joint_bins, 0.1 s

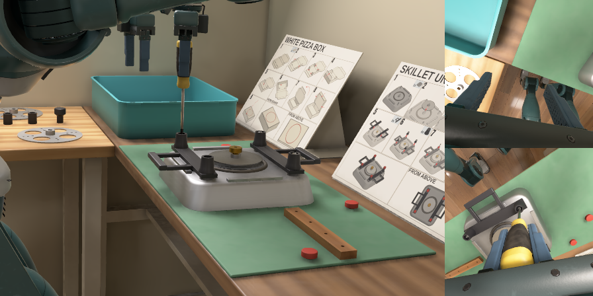R joints 102 10 -90 96 -78 91 112, 396 32 1037, 0 0 -100, 44 90 0, 29. L joints 90 67 -81 116 -87 97 -132, 401 296 1011, 1 -1 -100, 0 -100 1, 80. Torso joints 400. Base. Camera -233 -1226 1241, 49 84 -25, 87 -49 6

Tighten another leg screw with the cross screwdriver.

130 128 126 128 130 126 168 0 128 128 128 128 128 128 128 186 128 128 128 128
